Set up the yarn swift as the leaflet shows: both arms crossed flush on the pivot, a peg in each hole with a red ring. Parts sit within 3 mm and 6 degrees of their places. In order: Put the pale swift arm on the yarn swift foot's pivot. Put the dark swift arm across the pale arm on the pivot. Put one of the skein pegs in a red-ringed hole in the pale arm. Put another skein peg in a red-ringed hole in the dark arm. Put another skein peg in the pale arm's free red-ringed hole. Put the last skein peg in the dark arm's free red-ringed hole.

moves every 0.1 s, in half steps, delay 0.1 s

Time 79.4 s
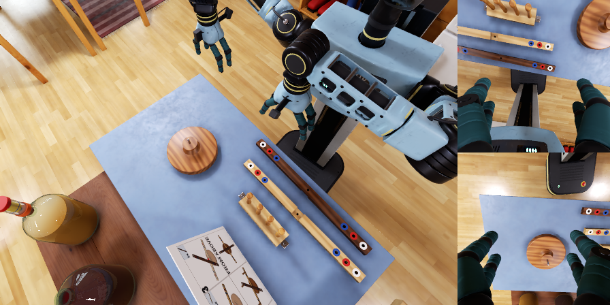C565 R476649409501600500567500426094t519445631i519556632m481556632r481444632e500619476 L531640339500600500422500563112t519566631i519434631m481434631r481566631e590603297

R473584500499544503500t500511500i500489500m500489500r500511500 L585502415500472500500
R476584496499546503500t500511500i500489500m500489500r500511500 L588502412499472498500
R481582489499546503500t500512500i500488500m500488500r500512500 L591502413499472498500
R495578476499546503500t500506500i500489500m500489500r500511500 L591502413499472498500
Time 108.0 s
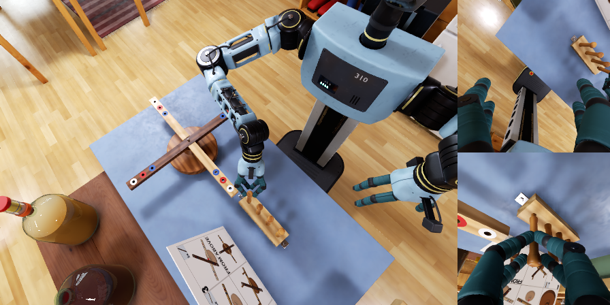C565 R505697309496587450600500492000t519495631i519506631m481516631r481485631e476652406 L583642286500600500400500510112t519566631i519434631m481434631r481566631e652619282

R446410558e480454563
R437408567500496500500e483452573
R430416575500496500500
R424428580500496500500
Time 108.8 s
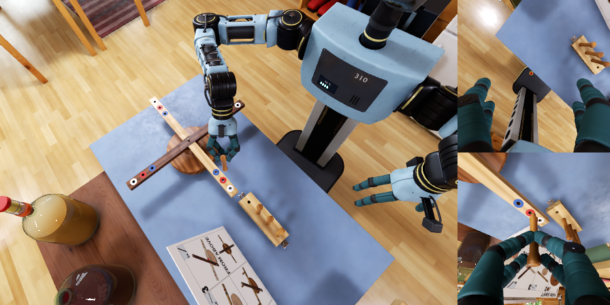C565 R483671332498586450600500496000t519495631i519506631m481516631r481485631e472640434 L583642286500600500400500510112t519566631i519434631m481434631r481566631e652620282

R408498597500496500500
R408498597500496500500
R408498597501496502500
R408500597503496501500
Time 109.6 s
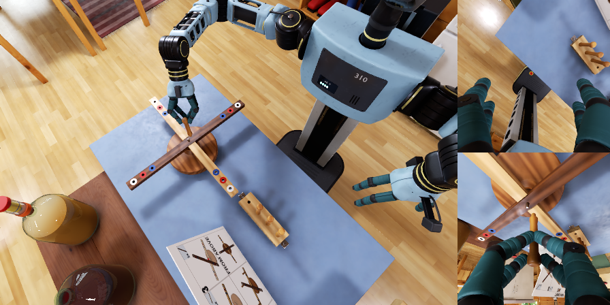C565 R450670366501586450600500502000t519495631i519506631m481516631r481485631e483636461 L583642287500600500400500510112t519566631i519434631m481434631r481566631e652620282

R411508595503496501500
R411512595501496502500
R411514595501496502500
R410516594501496502500
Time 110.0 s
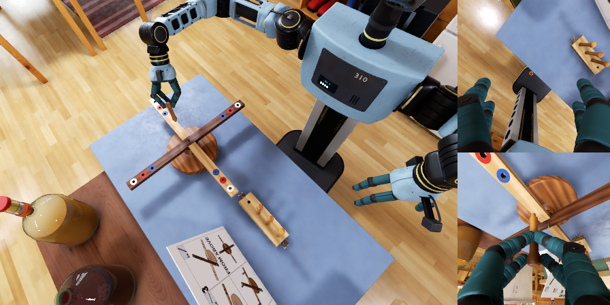C565 R433672383503586450600500505000t519495631i519506631m481516631r481485631e485635465 L583642287500600500400500510112t519566631i519434631m481434631r481566631e652620282

R415514589501496502500
R424516580501496502500
R444520559
R469524536503498501500
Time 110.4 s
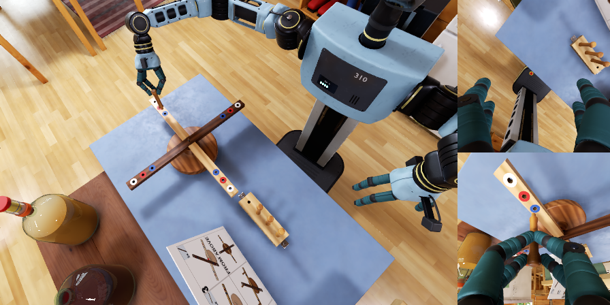C565 R418674400504586449600500508000t519495631i519506631m481516631r481485631e483636462 L583642287500600500400500510112t519566631i519434631m481434631r481566631e652620282

R487518515503500501500
hold
hold
hold
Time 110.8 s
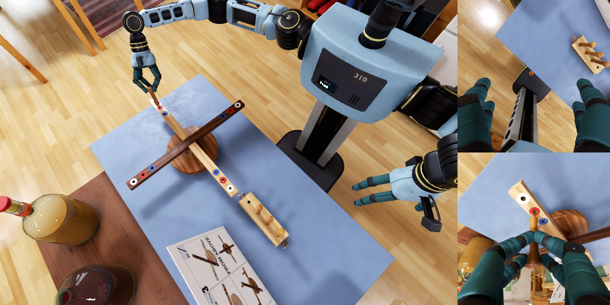C565 R413678404505586450600500509000t519495631i519506631m481516631r481485631e482637460 L583642287500600500400500510112t519566631i519434631m481434631r481566631e652620282

R503498501
hold
R504498500
hold
hold
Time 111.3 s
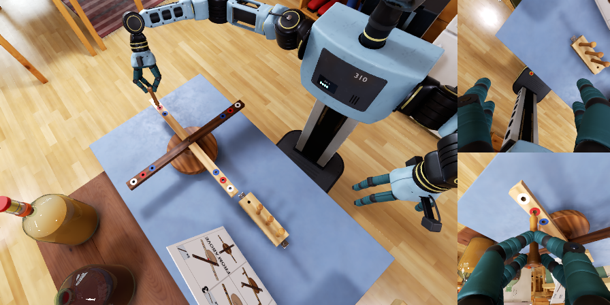C565 R413678404504587450600500509000t519495631i519506631m481516631r481485631e482637460 L583642287500600500400500510112t519566631i519434631m481434631r481566631e652620282

R504496500
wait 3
R504502500
R506506499
R506512499
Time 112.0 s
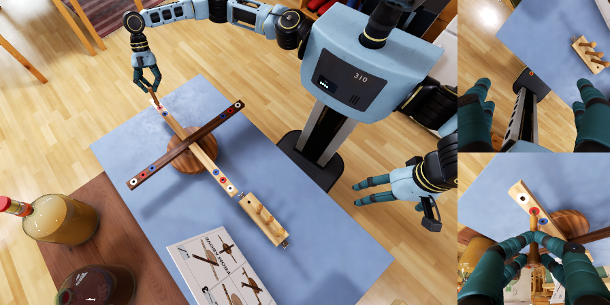C565 R414678404504587450600500509000t519495631i519506631m481516631r481485631e482637460 L583642287500600500400500510112t519566631i519434631m481434631r481566631e652620282

R504516500
R503518501
R503520501
R503518501
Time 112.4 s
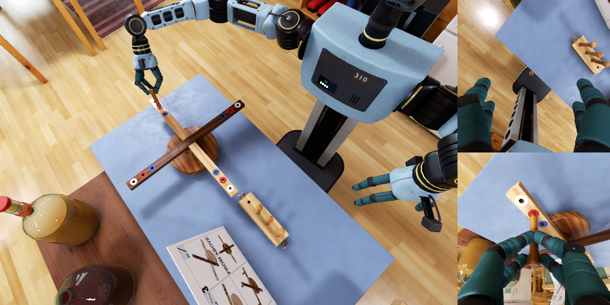C565 R414681404504587450600500509000t519495631i519506631m481516631r481485631e482638461 L583642287500600500400500510112t519566631i519434631m481434631r481566631e652620282

R503514501
hold
hold
hold
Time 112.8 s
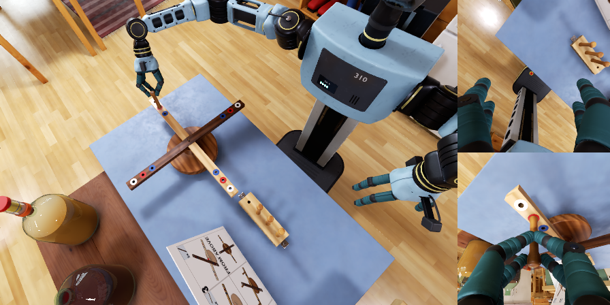C565 R414684404504587450600500509000t519495631i519506631m481516631r481485631e483638461 L583642287500600500400500510112t519566631i519434631m481434631r481566631e652620282

Rt500510495i500484492r500515494
Rt500504497i500491495m500489496r500510496
Rt500492500i500505499m500498499r500501499
Rt500486500i500514500m500505500r500495500
Rt500485500i500515500m500506500r500494500
Rt500490501i500512501r500494501
Rr500497500
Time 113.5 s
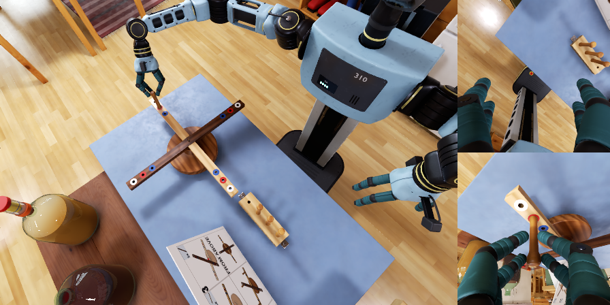C565 R414684404504587450600500509016t519483631i519516631m481519631r481481631e483638461 L583642287500600500400500510112t519566631i519434631m481434631r481566631e652620282

Rt500498500m500501500r500499500
R504496500t500496500i500505500m500503500r500497500
R504482498i500504500
R507462496
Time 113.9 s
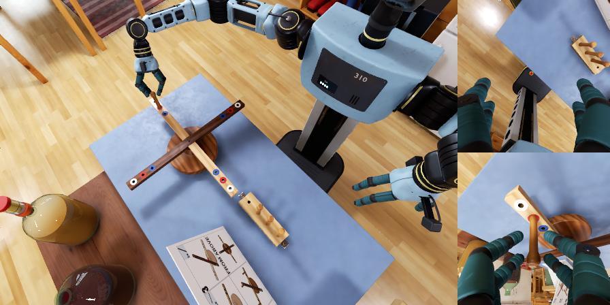C565 R414684404504587450600500509028t519478631i519522631m481522631r481478631e483638461 L583642287500600500400500510112t519566631i519434631m481434631r481566631e652620282

R517436485
R532416471500502500500
R549410451
R565418437500502500500
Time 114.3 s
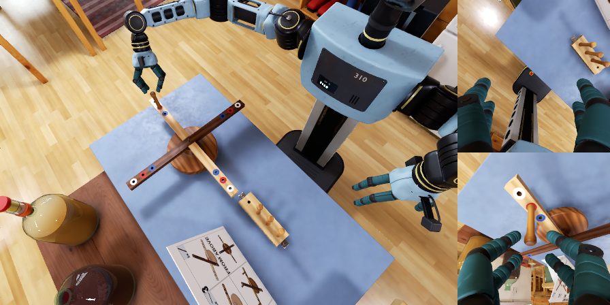C565 R416674402504587450600500508033t519475631i519525631m481525631r481476631e483637461 L583642287500600500400500510112t519566631i519434631m481434631r481566631e652620282

R577442422500502500500
R584466413499504498500
R591484408499504498500
R592494407499504498500
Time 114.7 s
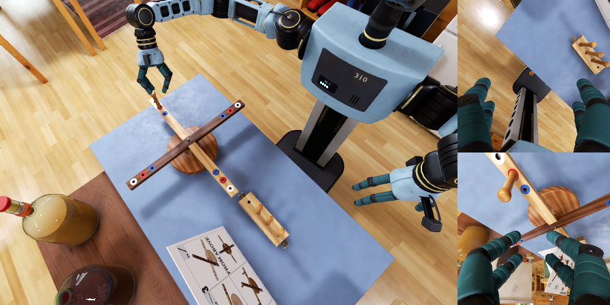C565 R428663389502587451600501506033t519475631i519525631m481525631r481475631e484635463 L583642287500600500400500510112t519566631i519434631m481434631r481566631e652620282

R594498406497504499500
R592500407
R593500405497504499500
R591500405
